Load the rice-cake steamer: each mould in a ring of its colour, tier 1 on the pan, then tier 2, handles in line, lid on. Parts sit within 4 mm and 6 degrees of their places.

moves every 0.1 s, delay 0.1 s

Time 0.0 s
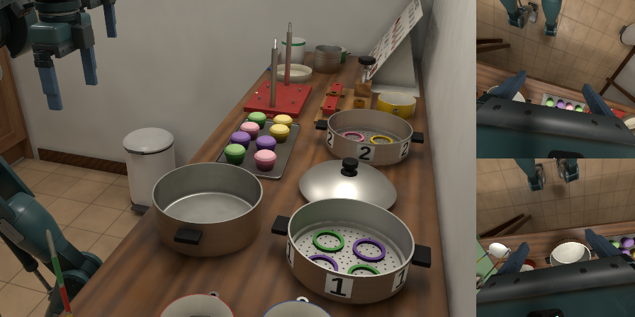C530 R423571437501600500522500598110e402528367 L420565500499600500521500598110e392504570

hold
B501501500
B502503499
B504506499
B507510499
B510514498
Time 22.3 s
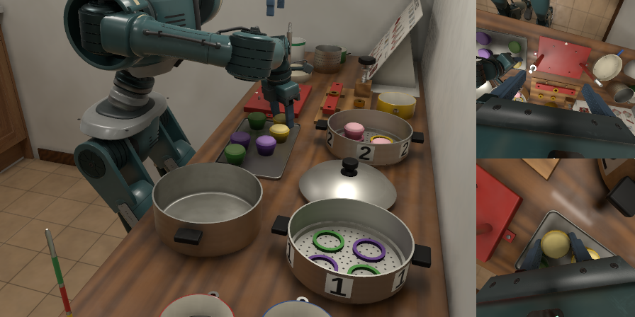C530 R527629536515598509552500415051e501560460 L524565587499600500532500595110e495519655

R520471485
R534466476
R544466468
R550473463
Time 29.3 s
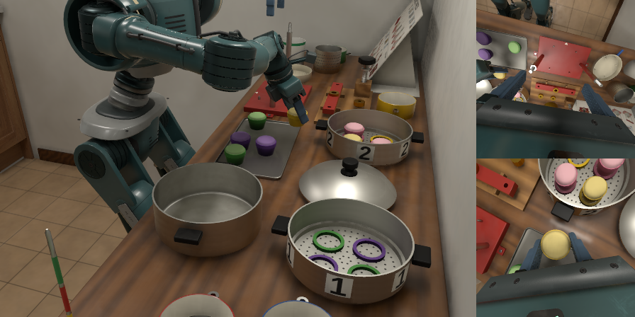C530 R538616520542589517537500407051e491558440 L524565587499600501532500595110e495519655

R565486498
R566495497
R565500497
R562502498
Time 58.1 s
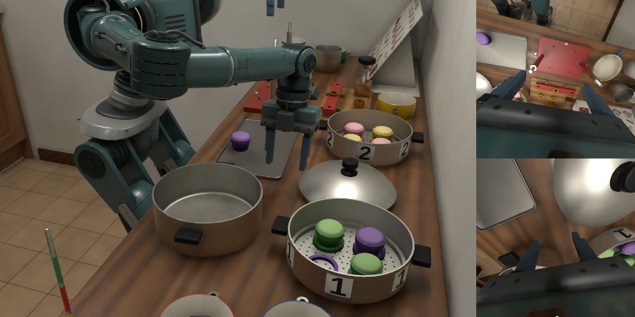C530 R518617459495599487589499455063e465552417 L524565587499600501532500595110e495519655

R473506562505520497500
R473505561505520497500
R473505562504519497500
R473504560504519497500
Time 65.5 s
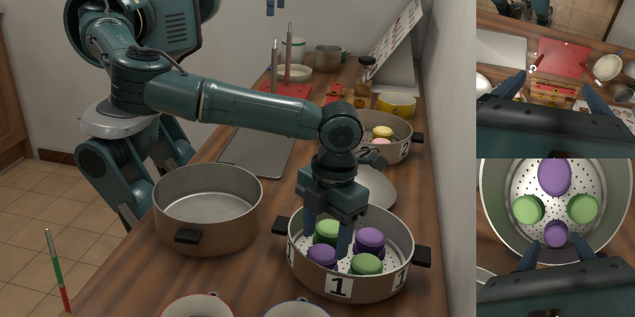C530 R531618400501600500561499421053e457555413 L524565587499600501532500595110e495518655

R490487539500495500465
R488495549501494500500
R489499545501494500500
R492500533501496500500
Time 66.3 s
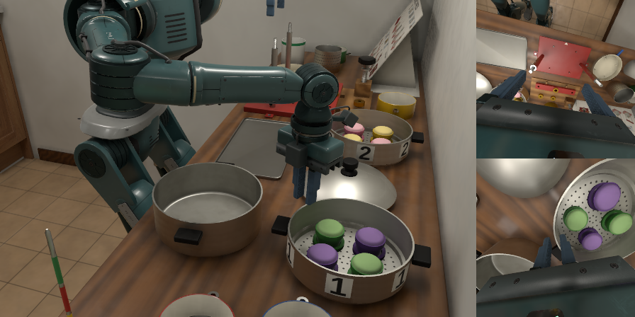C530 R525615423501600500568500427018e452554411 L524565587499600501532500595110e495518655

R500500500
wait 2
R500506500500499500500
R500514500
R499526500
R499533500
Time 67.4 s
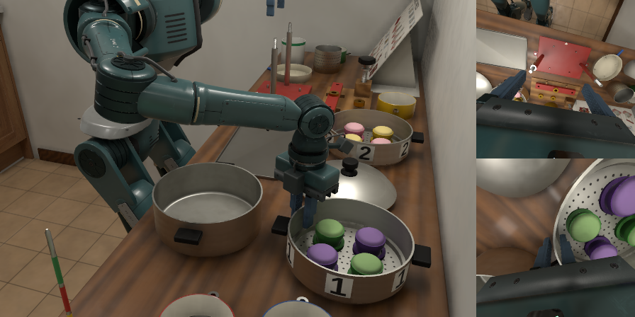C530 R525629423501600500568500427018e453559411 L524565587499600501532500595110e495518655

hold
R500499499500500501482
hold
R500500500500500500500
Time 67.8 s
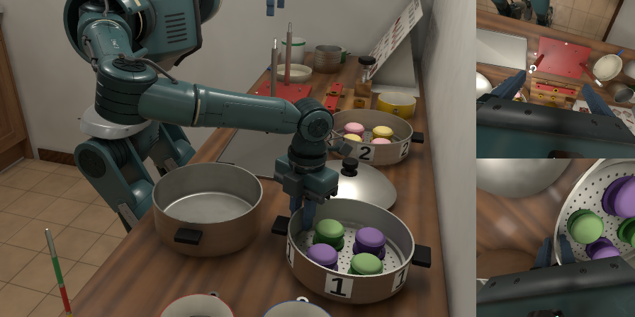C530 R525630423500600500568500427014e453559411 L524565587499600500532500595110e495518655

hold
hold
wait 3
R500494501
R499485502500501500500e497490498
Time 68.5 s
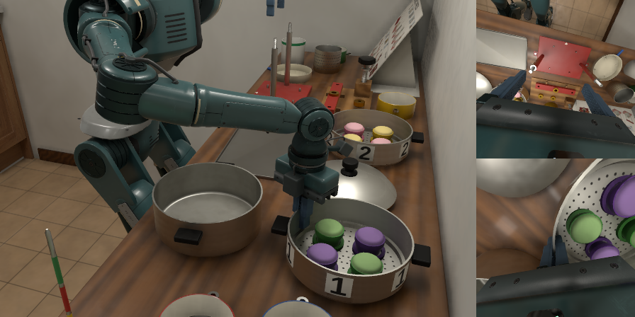C530 R525630423500600500568500427003e453559411 L524565587499600501532500595110e495518655

R498468505500504499500
R495454509499509499500
R490450515499514499500
R485456520498519499500
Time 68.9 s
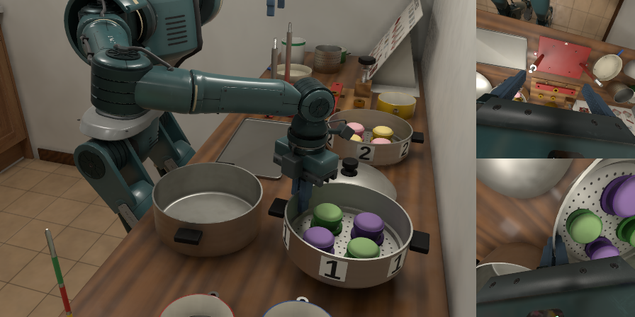C530 R523619425499600502563502423003e451554410 L524565586499600501532500595110e495519655

R483470524498523499500
R482483525499526499500
R482493524500527499500
R483497521499527499500
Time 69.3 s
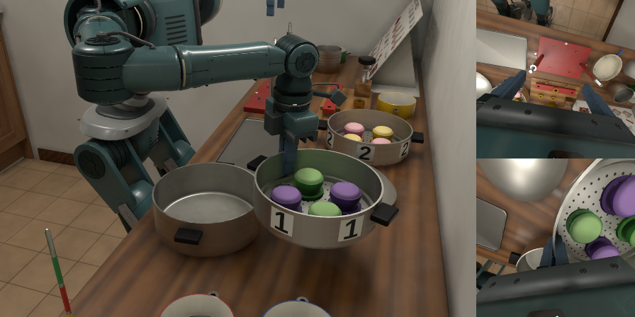C530 R516606435500600501535501406003e446550409 L524565587499600501532500595110e495519655

R483499519498527499500
R483499516498527500500
R483499514499527500500e492497498
R483499512499526500500e493496499
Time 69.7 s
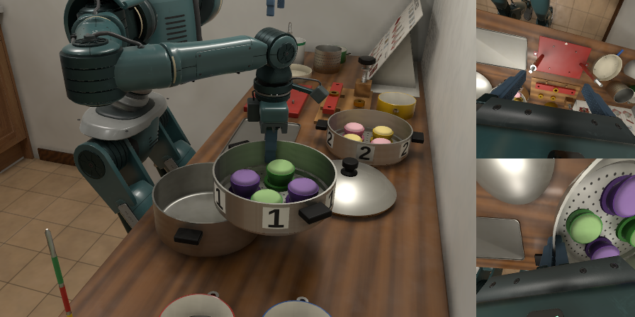C530 R509605443500600501496501400003e443551408 L524565587499600501532500595110e495519655

R483499509499526500500e490497498
R482498506499526500500
R482498504498525501500
R484498503498522501500
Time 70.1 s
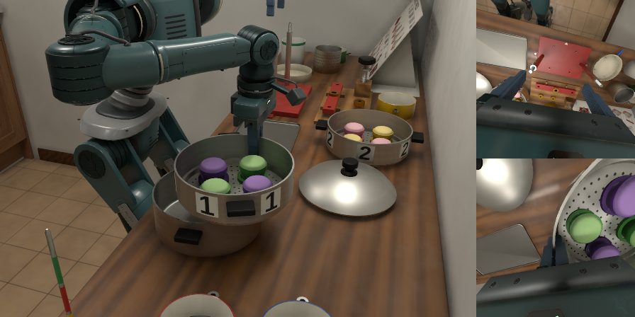C530 R501605448501600502453502411003e436550407 L524565587499600501532500595110e495519655

R488499501499516501500
R491499500499510501500
R495499500499505501500
R498498500498502501500
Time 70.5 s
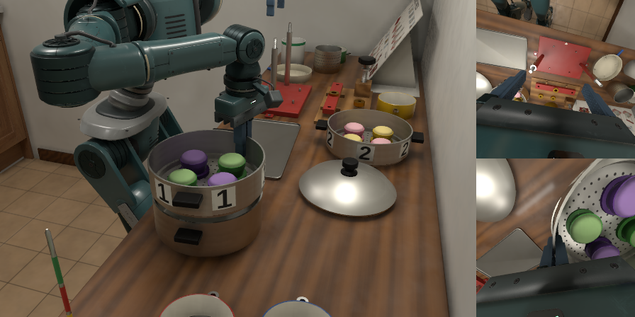C530 R496606449501600501436502424003e433550407 L524565586499600501532500595110e495519655

hold
hold
hold
R501504505498499502500
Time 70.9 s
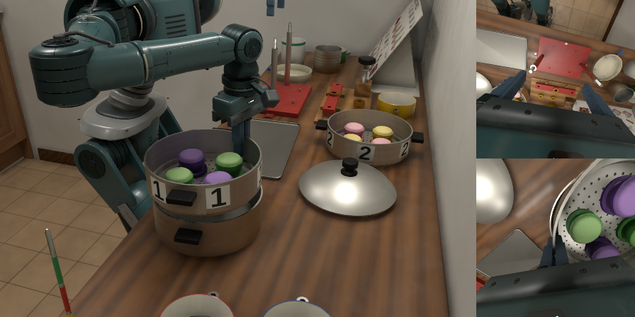C530 R496605449501600501435501424003e433550407 L524565587499600501532500595110e495519655

R503509509498499503500
R503513508
R501514503
R499511500
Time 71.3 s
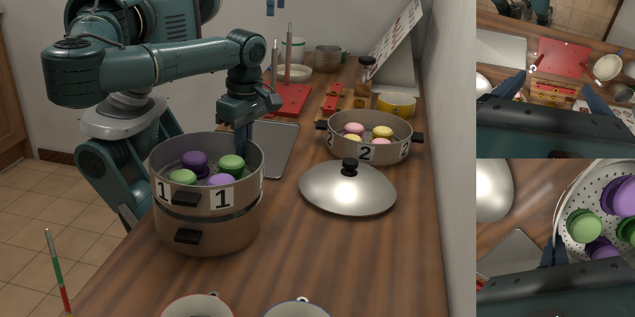C530 R497610451499600500436500424003e437552407 L524565587499600501532500595110e495519655

R499506500
R500502500
hold
hold
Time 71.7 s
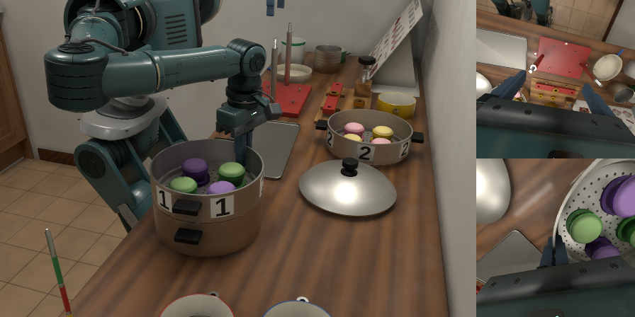C530 R497613451499600500436500424003e438552407 L524565587499600501532500595110e495519655

R499501499500500500515
hold
hold
R500500500499500501500
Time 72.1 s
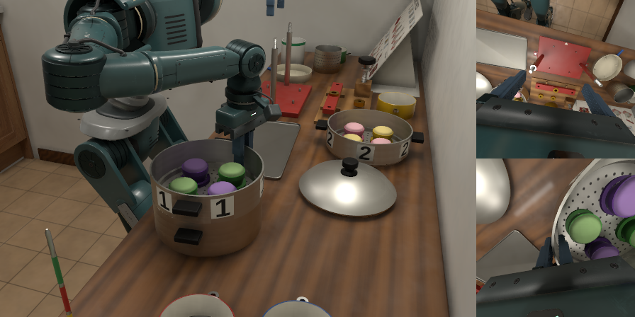C530 R497613451500600500436500424018e437553407 L524565587499600501532500595110e495519655

R500498500
R500491500
R501482500
R501471501
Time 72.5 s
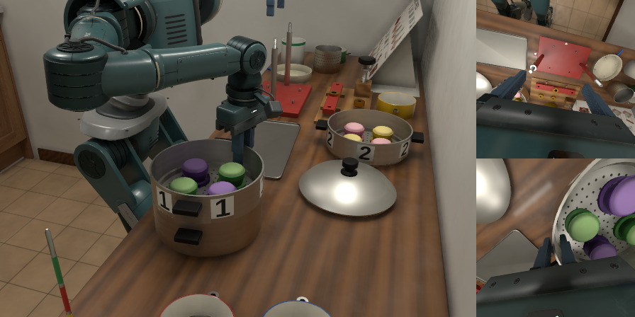C530 R497610451499600500435499424018e437552407 L524565587499600501532500595110e495519655

R503464502
R510472506e513487503
R521487512500498500500
R535500520500497500500
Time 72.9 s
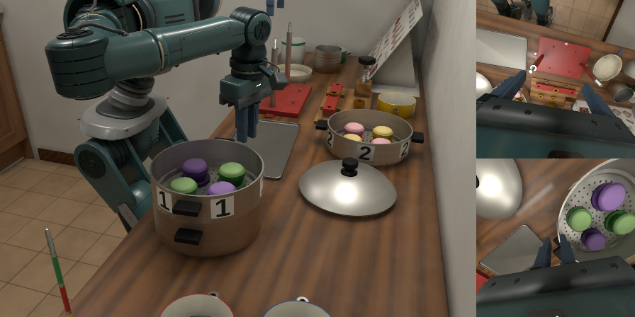C530 R500599453499600500436499423018e439548408 L524565587499600501532500595110e495519655

R547506526500496500500
R555511530500495500500
R557514532500494499500
R557519533501494499500
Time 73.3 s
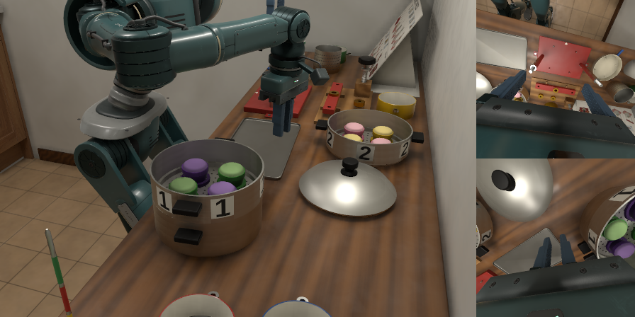C530 R520601463499600500441499419018e460547414 L524565587499600501532500595110e495519655

R558522533501494499500e550507538
R558523533500495499500
R557521532500495499500
R555519531500495499500
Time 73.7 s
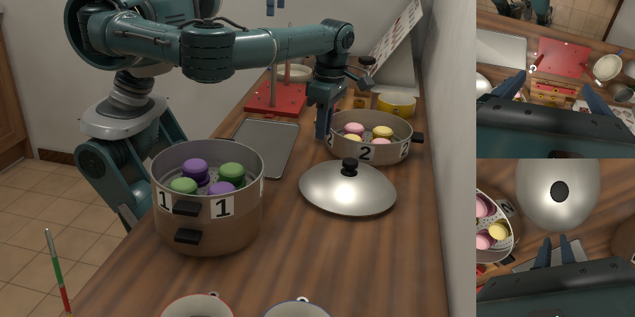C530 R548611478499600500448500414018e487551435 L524565587499600501532500595110e495519655

R552516528500495499500
R541511522500496499500
R528507515500497499500
R516504507
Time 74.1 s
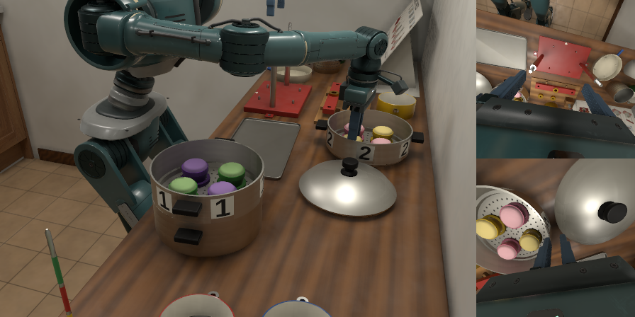C530 R565615488499600501453500412018e499555455 L524565587499600501532500595110e495519655

R507502502
hold
hold
hold
R501506499500499499500
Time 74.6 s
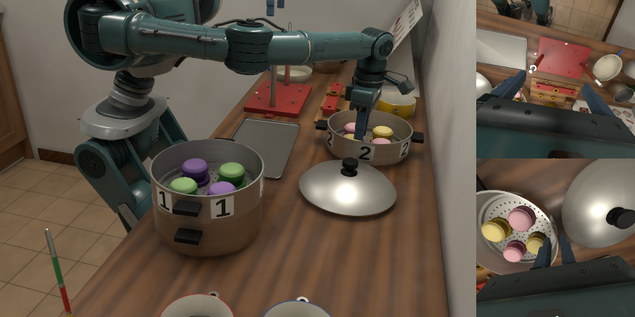C530 R567616488500600500454500411018e500556457 L524565587499600501532500595110e495519655

R502513499
R501524499
R501530499500500499500
R500528499
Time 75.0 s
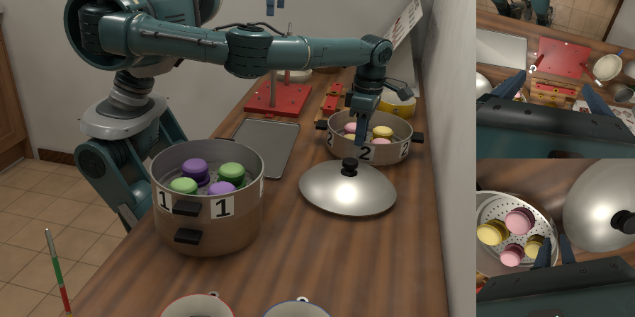C530 R568623488500600501455501411018e500560458 L524565587499600500532500595110e495519655

R500518499
R500508500
hold
R500501500
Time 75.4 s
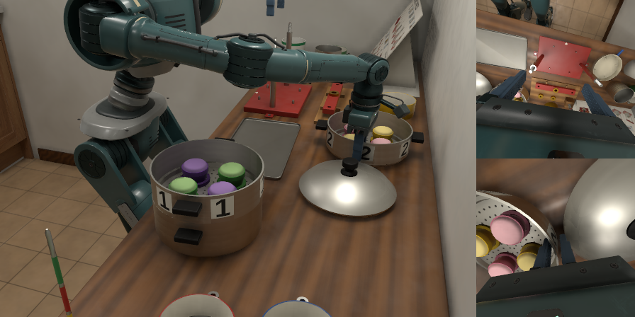C530 R568630488501600501454501411018e500563458 L524565587499600500532500595110e495519655

R500500500500500500482
R500500500
hold
hold
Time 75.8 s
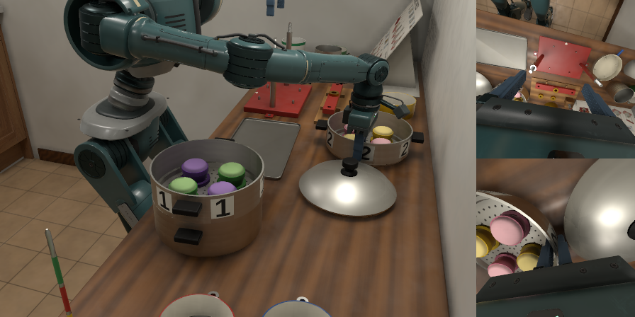C530 R568630488501600500454501411002e500563458 L524565587499600500532500595110e495519655

hold
hold
R500493500500500500500
R500484499
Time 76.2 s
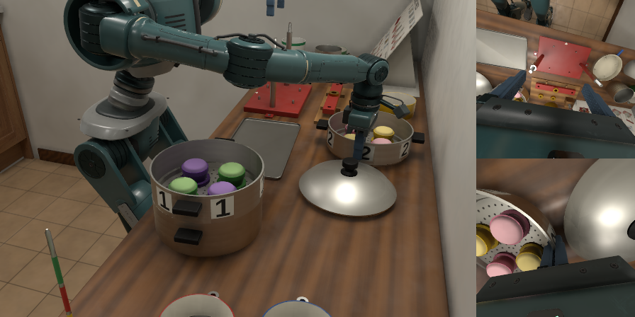C530 R568630488501600500455501411002e500563458 L524565587499600501532500595110e495519655

R498468495501498500500
R495452490502495499500
R491440483502491499500
R487437477502489499500
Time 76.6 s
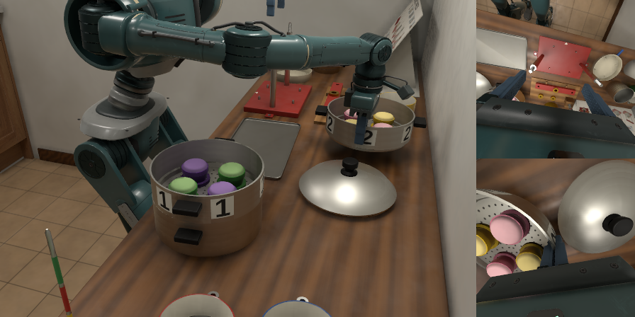C530 R565612483501600499462500408002e498553452 L524565587499600501532500595110e495519655

R483443470502485499500
R479455465501482500500
R475471461501479500500
R472483458501477500500
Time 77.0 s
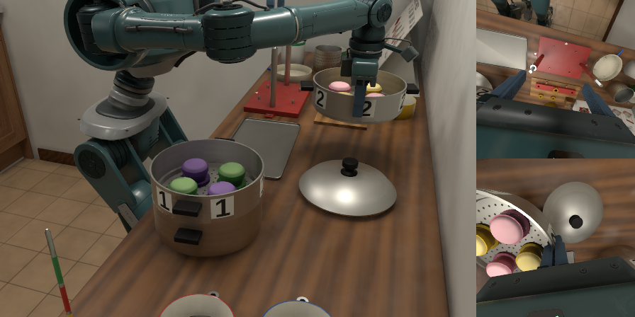C530 R556593470501600500487500401002e489544438 L524565587499600500532500595110e495519655

R471493457502476500500
R471497459502475501500
R471499462502475501500
R470499465501476500500
